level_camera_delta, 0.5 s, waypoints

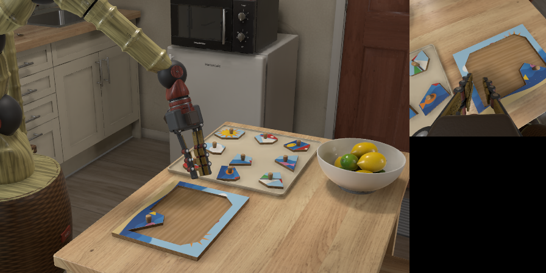R -17 660 1359, 27 90 -35, -77 -2 -63, 26. Base. Camera 743, 0 38 92, 100 0 0

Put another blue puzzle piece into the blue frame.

R580508604502440501500 B500500500
